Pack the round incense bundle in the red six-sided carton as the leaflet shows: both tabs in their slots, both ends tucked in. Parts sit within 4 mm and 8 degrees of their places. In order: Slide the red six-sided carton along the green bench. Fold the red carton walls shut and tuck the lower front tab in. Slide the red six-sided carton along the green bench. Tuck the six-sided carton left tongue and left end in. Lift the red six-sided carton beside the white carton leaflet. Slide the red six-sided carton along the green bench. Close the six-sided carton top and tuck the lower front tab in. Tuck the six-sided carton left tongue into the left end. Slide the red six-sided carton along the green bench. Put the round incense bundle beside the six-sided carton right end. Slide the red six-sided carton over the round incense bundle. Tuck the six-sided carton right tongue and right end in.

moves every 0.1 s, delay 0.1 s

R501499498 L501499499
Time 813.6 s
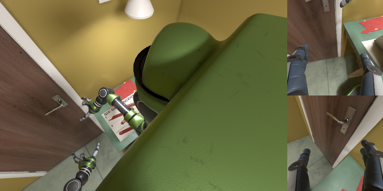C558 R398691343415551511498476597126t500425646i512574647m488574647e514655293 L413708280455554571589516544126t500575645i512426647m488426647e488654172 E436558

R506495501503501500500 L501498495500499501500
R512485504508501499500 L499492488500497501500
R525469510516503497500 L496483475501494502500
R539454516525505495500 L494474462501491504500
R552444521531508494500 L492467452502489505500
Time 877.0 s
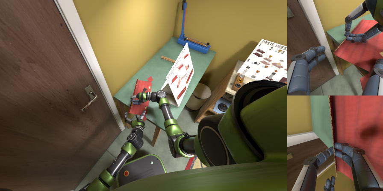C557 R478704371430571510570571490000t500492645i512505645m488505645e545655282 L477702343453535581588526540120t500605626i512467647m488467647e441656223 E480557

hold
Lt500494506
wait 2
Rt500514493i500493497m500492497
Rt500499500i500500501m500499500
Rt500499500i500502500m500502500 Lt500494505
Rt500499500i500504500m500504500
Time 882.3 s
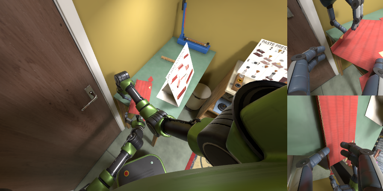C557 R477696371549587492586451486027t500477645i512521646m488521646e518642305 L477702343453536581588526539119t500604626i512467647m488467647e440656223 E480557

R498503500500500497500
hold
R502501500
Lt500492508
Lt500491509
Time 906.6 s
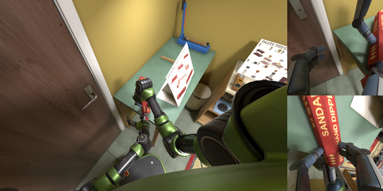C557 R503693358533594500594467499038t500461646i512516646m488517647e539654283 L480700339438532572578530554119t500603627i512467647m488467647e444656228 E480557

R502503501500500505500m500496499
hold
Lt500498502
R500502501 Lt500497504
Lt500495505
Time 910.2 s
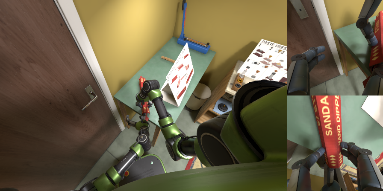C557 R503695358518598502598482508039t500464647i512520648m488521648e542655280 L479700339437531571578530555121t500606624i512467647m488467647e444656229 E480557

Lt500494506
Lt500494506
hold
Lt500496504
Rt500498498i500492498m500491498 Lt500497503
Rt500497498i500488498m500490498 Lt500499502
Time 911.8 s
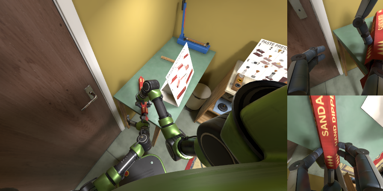C557 R503695358518598502598482508037t500460646i512516647m488512647e541655280 L480700339438532572578530554117t500602628i512467647m488467647e444656229 E480557

Ri500495499 Lt500499501
Rt500508498 Lt500501500
Lt500502499
R501503501500500500500 Lt500502498
R501503501499499501500t500496499i500495499 Lt500502498
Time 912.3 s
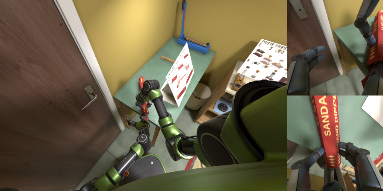C557 R503695358518598502598482509035t500464646i512516647m488515648e542655280 L479700339438531572578530555120t500604626i512467647m488467647e444656229 E480557

R501503501499500503500t500493499i500493498
R500503501499500504500t500492499i500491497
R500504501499500505500t500495500i500492498 Lt500499501
R500504501500500505500t500500501i500495499 Lt500497503
R500503501500500504500t500504501i500500501 Lt500495505
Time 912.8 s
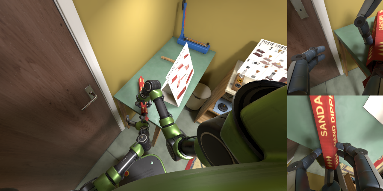C557 R503696358514599501599486509036t500456645i512509645m488510646e542655280 L479700339437531571578530555121t500606625i512467647m488467647e444656229 E480557

Lt500494506
Rt500505500i500505502 Lt500493507
Rt500509500i500509502
Rt500512499i500512502 Lt500495505
Rt500514499i500509501 Lt500497503
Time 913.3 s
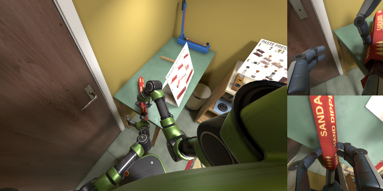C557 R503696358511599502599489509036t500458646i512512647m488511646e543655279 L480700339438532572578530555119t500603627i512467647m488467647e444656229 E480557

R500502501t500513499i500499500 Lt500499502
Ri500495499 Lt500501500
Rt500507499i500494499 Lt500501499
Lt500502499
Rt500496500i500496499
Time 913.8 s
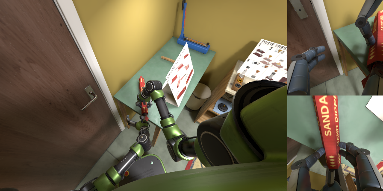C557 R503696358510599502599489509034t500465646i512517647m488516648e543655279 L479700339438531571578530555120t500605626i512467647m488467647e444656229 E480557

Rt500492500i500493498 Lt500499501
Rt500490500i500490497 Lt500498502
Rt500492499i500491497 Lt500497503
Rt500497499i500494498 Lt500496504
Rt500504500i500499500 Lt500495505
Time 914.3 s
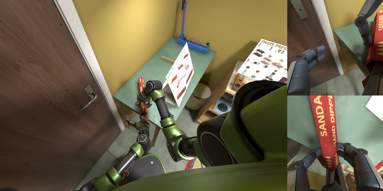C557 R503696358511599502599489509037t500455645i512509645m488510646e543655279 L479700339437531571578530555120t500605625i512467647m488467647e444656229 E480557

Rt500506501m500502500 Lt500495505
Rt500509501i500510500m500509500
Rt500513501i500508499m500509499
Rt500515499i500508498m500508498
Rt500513499i500507498m500506499 Lt500497503
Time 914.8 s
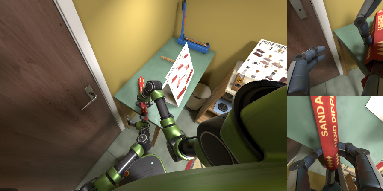C557 R503696358511599502599489509038t500461646i512515645m488516646e543655279 L480700339438532572578530555119t500604627i512467647m488467647e444656229 E480557

Rt500509498i500502498m500500499
Rt500504498i500495499m500493500 Lt500498502
hold
hold
Rt500491501i500491501 Lt500498502
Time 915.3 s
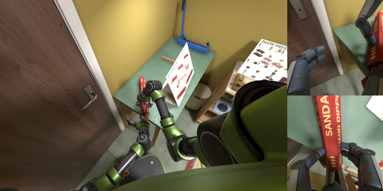C557 R503696358511599501599489509037t500466645i512520644m488520646e543655279 L479700339438532572578530555119t500604626i512467647m488467647e444656228 E480557

Rt500487502i500492502 Lt500498502
Rt500486502i500492502
Rt500494501i500492501m500497500
Rt500504499i500495499
Rt500508499i500498498
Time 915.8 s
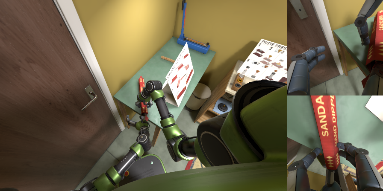C557 R503696358511599502599489509044t500452647i512511646m488515645e543655279 L479700339438532571578530555120t500604626i512467647m488467647e444656229 E480557

Rt500507499i500506498 Lt500498502
R499502501499500501500t500506500i500508499
R500502501499500503500t500509499i500508498
R501502501499500504500t500511499i500508499
R501503501500500505500t500511498i500501500
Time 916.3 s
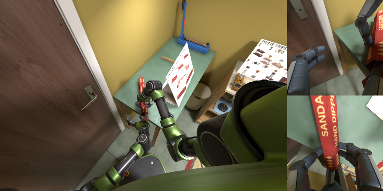C557 R503697358510600501599490509038t500460646i512516644m488515646e543655279 L479700339438532571578530555120t500605626i512467647m488467647e444656228 E480557

R501503501500500505500i500497502 Lt500497502
R501503501500500505500t500506499
R501502501499500504500 Lt500496503
R501502501t500495501i500496500 Lt500496505
Rt500491502i500494499 Lt500495506
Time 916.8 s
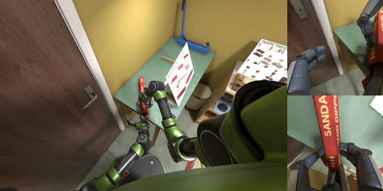C557 R503697358503600501600497509036t500465645i512517645m488518647e544655278 L479700339438532572578530555120t500604626i512467647m488467647e444656228 E480557

Rt500489502i500492499 Lt500490509
Rt500492501i500493498m500496500 Lt500486512
Rt500501499m500497500 Lt500488511
Rt500506499i500499499 Lt500490509
Rt500508499i500504501 Lt500495504
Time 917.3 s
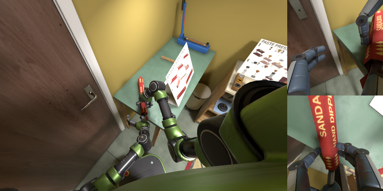C557 R503697358502600500600498509040t500454647i512510644m488513646e543655278 L480700339438532572578530554116t500601630i512467647m488467647e443656228 E480557

Rt500512498i500509502 Lt500501500
Rt500515497i500511502 Lt500504497
Rt500517497i500511502 Lt500505495
Rt500515497i500501500 Lt500505495
Rt500511499i500495499 Lt500504496
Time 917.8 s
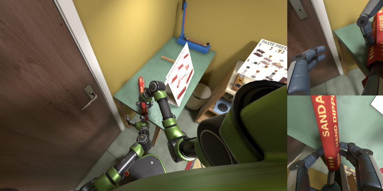C557 R503697358502600500600498509038t500464644i512521646m488518648e544655278 L479700339438531571578530555120t500604626i512467647m488467647e444656228 E480557

Rt500505501i500493499
Lt500501499
Rt500493501i500495499 Lt500499502
Rt500489500i500492498 Lt500496504
Rt500488499i500491497 Lt500495505
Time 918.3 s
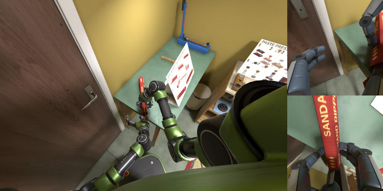C557 R503697358502600500600498509036t500464646i512517645m488518648e544655278 L479700339437531571578530555121t500606625i512467647m488467647e444656229 E480557

Rt500491499i500492498 Lt500494506
Rt500501500i500496500
Rt500506501i500502502 Lt500497503
Rt500508501i500508504 Lt500499501
Rt500510500i500513504 Lt500501500
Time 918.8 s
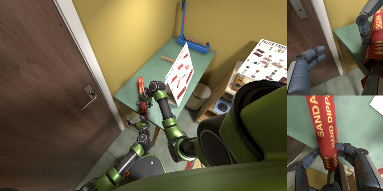C557 R503697358502600500600498509039t500455645i512509643m488512646e543655278 L479700339438531571578530555118t500603628i512467647m488467647e444656229 E480557

Rt500513499i500515502 Lt500502498
Rt500516498i500506500 Lt500503497
Rt500515498i500497498
Rt500513498i500493498
Rt500508499i500493499 Lt500500499
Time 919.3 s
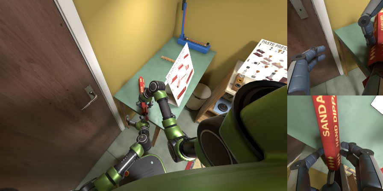C557 R503697358502600500600498509038t500465645i512521646m488518648e544655278 L479700339437531571578530555121t500605625i512467647m488467647e444656229 E480557

Lt500498502
R501502501500500500500t500494501i500495499 Lt500496504
Rt500489501i500492497 Lt500491509
Rt500487500i500490496 Lt500488511
Rt500491500i500491497 Lt500486512
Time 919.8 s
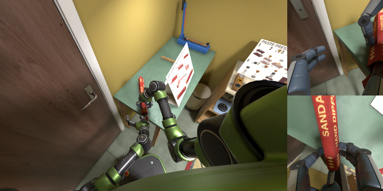C557 R503697358502600500600498509038t500460646i512514645m488515647e544655278 L479700339437531571578530555120t500604626i512467647m488467647e444656229 E480557

Rt500499500i500496499 Lt500489510
Rt500506500i500502502 Lt500494506
Rt500510500i500509504 Lt500499501
Rt500517499i500515505 Lt500504497
Rt500520497i500517504 Lt500507493
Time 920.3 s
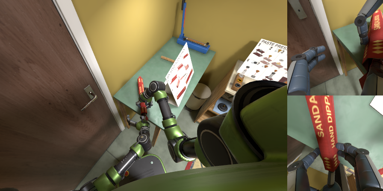C557 R503697358502600500600498509039t500456646i512511644m488513646e543655278 L480700339438531572578530554116t500600630i512467647m488467647e443656228 E480557

Rt500521496i500508501 Lt500508491
Rt500518496i500496498
Rt500512498i500491498
Rt500504500i500492498 Lt500500501
R502500501 Lt500495505
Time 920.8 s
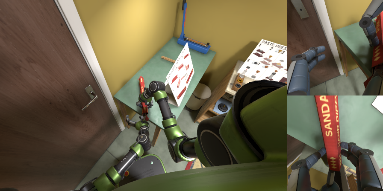C557 R503698358502600500600498509034t500469644i512520646m488520648e544655278 L479700339437531571577530556123t500607623i512467647m488467647e444656229 E480557

Rt500486502i500490497 Lt500491509
Rt500482501i500487496 Lt500489510
Rt500481500i500486495 Lt500489510
Rt500490499m500496499 Lt500491508
Rt500505500i500498500m500498500 Lt500495504
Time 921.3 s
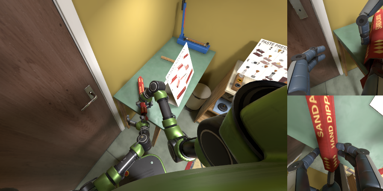C557 R503697358502600500600498509043t500451646i512508642m488513646e543655278 L480700339438531572578530555117t500601629i512467647m488467647e444656229 E480557

Rt500512500i500508504 Lt500499500
Rt500513500i500516506 Lt500503497
Rt500519498i500519505 Lt500503497
Rt500523496i500515503 Lt500499501
R500501501t500499500i500497500 Lt500494506
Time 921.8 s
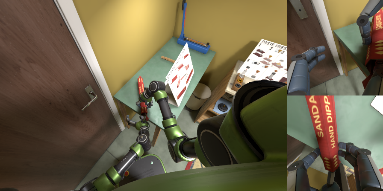C557 R503697358502600500600498509042t500457646i512519647m488514647e544655278 L479700339438531571578530555120t500605625i512467647m488467647e444656228 E480557

R499501501t500498500i500489498m500491497 Lt500490509
R498501500i500490498 Lt500488511
R496500500500499499500t500500501m500494498 Lt500487511
R495500500i500499500m500496499
R494499500500499499500t500502500 Lt500493506
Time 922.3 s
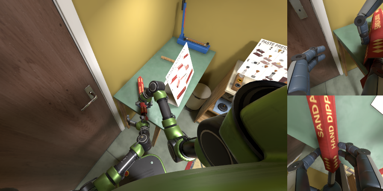C557 R502697357502600500600498510040t500457645i512515646m488513647e543655278 L480700339438531572578530554116t500601629i512467647m488467647e444656228 E480557

R495500500t500504500m500496499 Lt500498502
Rt500505499i500498499m500495498 Lt500503498
Ri500499499 Lt500506494
Rt500503500i500499500m500495499 Lt500508492
R499500501t500501500m500496499 Lt500507493
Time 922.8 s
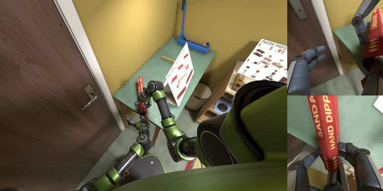C557 R501697357503600500599497510038t500458645i512514645m488513646e543655278 L479700339438531572578530555119t500603627i512467647m488467647e444656228 E480557

Ri500500501
R500500501500500500500i500501500m500497499 Lt500502498
Rt500501500i500501500 Lt500499501
Rt500501500 Lt500496504
Rt500501500 Lt500494506
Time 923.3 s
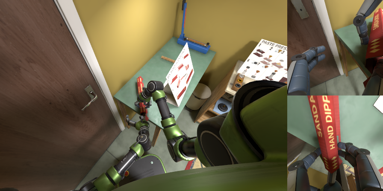C557 R501697357503600501599497511039t500457646i512515646m488513647e543655279 L479700339437531571577530556121t500606624i512467647m488467647e444656229 E480557

R500501501t500501500 Lt500492507
Lt500492508
Rt500502500m500496499
R500502502t500503500i500499500
Rt500504500 Lt500495505
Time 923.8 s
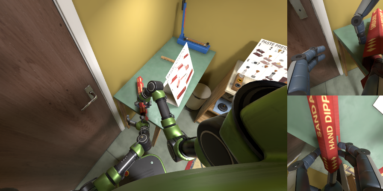C557 R501697357503600501599497511040t500457646i512515646m488512646e543655279 L480700339438531572578530555118t500602628i512467647m488467647e444656228 E480557

Lt500498502
R500501501t500503500 Lt500501500
Lt500503497
Rt500502500i500501500m500497499 Lt500504496
Rm500498499 Lt500505495
R500500501500500498500t500501500m500499500
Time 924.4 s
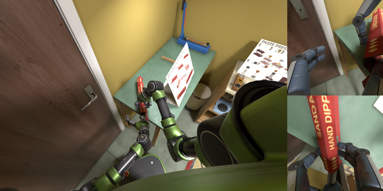C557 R501697358503600501599497511039t500457646i512514646m488512647e543655279 L479700339437531571578530555120t500605626i512467647m488467647e444656229 E480557

R499499500500500495500t500499500m500501500 Lt500502498
R499497498501500489500t500498500i500501500m500502500 Lt500500501
R498495497502500483500t500497500i500503500m500503500 Lt500498503
R498494497502499479500t500496500i500504500m500503500 Lt500496504
R497493498502499478500t500492500i500514501m500514500 Lt500496504
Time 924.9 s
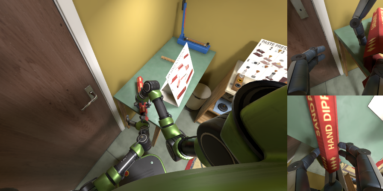C557 R501696357516599502598483511045t500454646i512517646m488516647e542655280 L479700339437531571578530555120t500604626i512467647m488467647e444656229 E480557

R497494499502500477500t500492500i500520501m500523499
R497494499503500477500t500495500m500522499 Lt500498502
R497494500503500477500t500501500i500511500m500512500 Lt500499501
R498494501503500477500t500505500 Lt500501500
R500494501502500480500t500507500 Lt500501499
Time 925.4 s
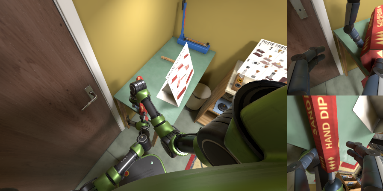C557 R500693356547588506587453510074t500447646i512537647m488539647e536654284 L479700339437531571578530555119t500604627i512467647m488467647e444656228 E480557

R502494501502500484500t500507500m500499500 Lt500502498
R503496501501500490500t500506500 Lt500502498
Rt500505500
Rt500505500 Lt500500499
Lt500499501
